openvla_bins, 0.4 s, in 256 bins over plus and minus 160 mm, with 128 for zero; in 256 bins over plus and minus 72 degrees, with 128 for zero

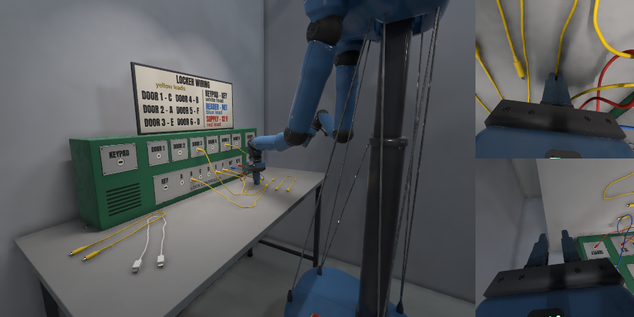R 462 -93 1491, -40 84 36, -45 16 -88, 29. L 108 134 1228, 8 97 25, -86 -6 50, 3. Base. Camera 1157, -2 -99 -17

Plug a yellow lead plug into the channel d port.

128 128 128 128 128 128 77 116 131 84 129 128 129 1 128 128 128
